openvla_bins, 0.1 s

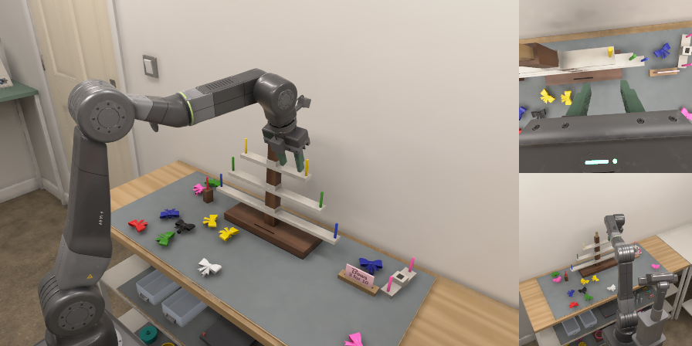R 86 -25 1021, 21 69 70, 77 32 -55, 46. Base. Camera 773, 2 -88 -48

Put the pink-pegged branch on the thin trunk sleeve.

143 145 122 134 134 124 106 128 128 128
